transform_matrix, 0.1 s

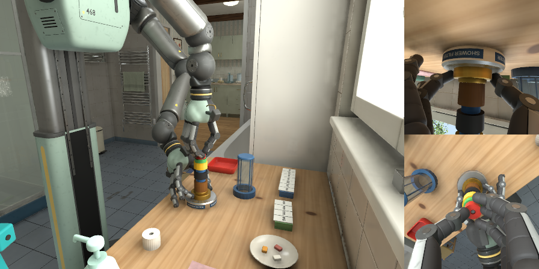R 523 -89 163, 1 0 -100, -62 -78 0, 15, tips 0 -12 142, 23 10 145, 0 21 147, -23 11 145. L 511 -87 35, 70 -34 -62, 43 90 0, 52, tips 0 37 144, 23 -78 144, 0 -33 146, -23 -78 145. Base. Camera 773 -702 385, -36 90 -25, 93 38 0
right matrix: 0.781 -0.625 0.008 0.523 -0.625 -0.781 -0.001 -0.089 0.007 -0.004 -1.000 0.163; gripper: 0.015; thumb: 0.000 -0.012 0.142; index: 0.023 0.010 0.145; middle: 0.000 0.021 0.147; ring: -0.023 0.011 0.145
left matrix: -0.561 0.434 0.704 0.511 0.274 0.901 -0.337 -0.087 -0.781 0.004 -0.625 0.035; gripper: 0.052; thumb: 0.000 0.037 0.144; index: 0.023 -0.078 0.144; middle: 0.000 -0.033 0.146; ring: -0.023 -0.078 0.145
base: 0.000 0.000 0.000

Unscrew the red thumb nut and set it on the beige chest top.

right matrix: 0.984 -0.179 -0.002 0.518 -0.179 -0.984 0.000 -0.087 -0.002 0.000 -1.000 0.159; gripper: 0.000; thumb: 0.000 -0.013 0.143; index: 0.023 0.012 0.145; middle: 0.000 0.013 0.145; ring: -0.023 0.012 0.145
left matrix: -0.564 0.435 0.702 0.510 0.276 0.900 -0.337 -0.088 -0.778 0.003 -0.628 0.032; gripper: 0.037; thumb: 0.000 0.005 0.134; middle: 0.000 0.013 0.125
base: 0.000 0.000 -0.001
